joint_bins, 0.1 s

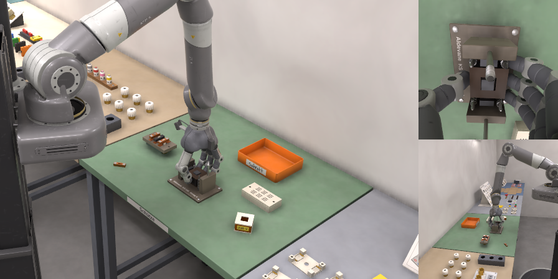R joints -21 58 7 112 -34 13 23, 464 210 46, -1 0 -100, 88 47 0, 47, tips 0 -36 175, 30 33 177, 0 35 178, -30 34 178. Torso joints 964. Base. Camera 62 -1297 1123, 24 82 -52, 97 -25 4

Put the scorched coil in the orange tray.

128 127 128 129 128 128 128 54 128 128 128 128 128 128 128 128 128 128 127 128 128 128 128 128
